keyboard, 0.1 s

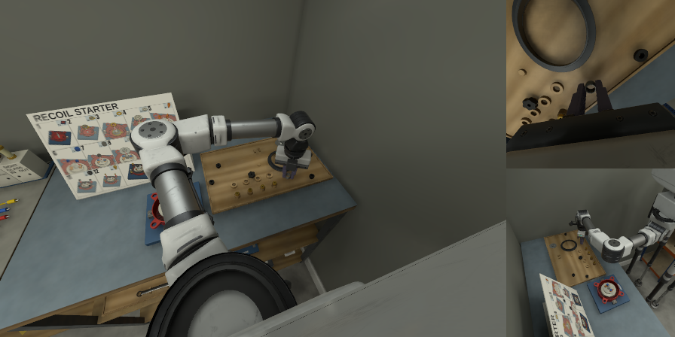R 132 529 418, 0 100 2, 97 0 -23, 19. Base. Camera 571, 0 76 65, 100 0 0

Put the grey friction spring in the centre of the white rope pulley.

> a14 r10 s5 e1 x11
